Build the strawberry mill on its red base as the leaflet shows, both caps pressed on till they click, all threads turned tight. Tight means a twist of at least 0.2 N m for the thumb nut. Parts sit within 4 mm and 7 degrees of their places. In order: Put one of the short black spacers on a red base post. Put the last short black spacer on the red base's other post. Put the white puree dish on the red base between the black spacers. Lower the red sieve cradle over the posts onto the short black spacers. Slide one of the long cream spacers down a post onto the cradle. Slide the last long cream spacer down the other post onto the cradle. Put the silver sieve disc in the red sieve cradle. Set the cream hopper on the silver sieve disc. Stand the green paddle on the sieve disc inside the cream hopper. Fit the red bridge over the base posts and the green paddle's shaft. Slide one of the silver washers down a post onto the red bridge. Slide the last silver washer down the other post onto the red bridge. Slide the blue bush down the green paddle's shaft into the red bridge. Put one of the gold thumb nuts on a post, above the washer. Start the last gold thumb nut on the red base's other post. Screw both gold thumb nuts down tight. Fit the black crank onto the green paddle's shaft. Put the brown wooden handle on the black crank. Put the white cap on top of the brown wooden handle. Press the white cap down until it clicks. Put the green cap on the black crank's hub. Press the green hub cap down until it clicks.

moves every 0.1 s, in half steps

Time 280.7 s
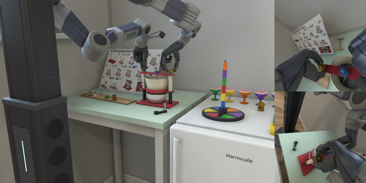C513 R540545560500600500400500498022t515526625i524564625m507563626r490540566l478539559e544485493 L507545581500600500502500400023t515473624i523436625m506436625r491460565l478461559e459512495

R497498497500542500500t500500499i499495500 L495500498500544500500i500504500m500499500
R498498496500566500500t501504499i499500500m500498499 L497500499500566500500t500496499i500501499m500501499
R499498498502588499500t501510498i499498499m499494499r500500499l500500499 L499500498499586498500t500489497i499504498m500504498r499500498l500500498
R499498498502598499500t502516497i499495498m499492498r500500497l501500497 L497498497499596498500t501483496i499507498m500507498r500500497l501500497
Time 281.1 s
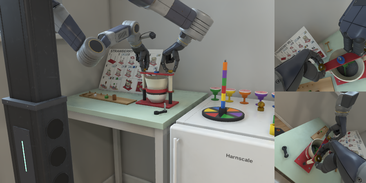C513 R540545560501600500414501551020t515528624i524564625m506563626r490540565l478539559e551494477 L507546581500600499450499414021t516472624i523436625m506436625r490460564l478461558e454517496

R497498499500598500500t502519495i499491497m499490496e512542413 L496498500500598500500t501483496i499508498m500508497r500500497
R496498500501594502500t502517495m500489495r500500497l501501497 L496498502502596499500t500485496r500500497l501499497
R496498500501590502500r500500497l501501497 L498498501501592497500m500508497r500500497e509488559
R495498498500590500500 L497498499499590498500r500500497l500500498
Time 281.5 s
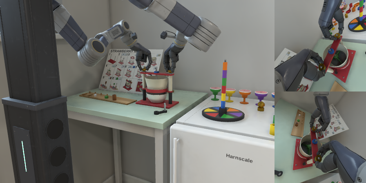C513 R540545560500600500460500592019t515529624i524563625m507562626r491540562l479540555e553503460 L507546581499600500408500460019t516471624i524437625m506437625r490460561l479460555e453518506

R495498498500590500500r499500497l500500498 L497498499499590498500r500500497l500500498
R495498498500590500500 L498498501500592500500
R495498498500592500500r500501497l500500498 L497496499500592500500t500484495r500499498l500499498
R494498500500594500500e473522539 L497496499500594500500e512444588
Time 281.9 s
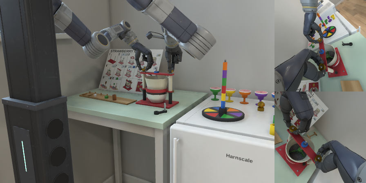C513 R540546559500600500536500593019t515529624i524563625m507562626r490541558l479540553e549509458 L507546581500600501407500537019t516471624i524437625m506437625r490459558l479459553e454512523

R496498500500598500500 L498496501500598500500
R496498500500590500500r499501498l500501499 L497496499499588498500r499499499l500499499
R496498500499572498500e476500562 L497496499499572498500
R495496498497560499500 L497496499500560500500
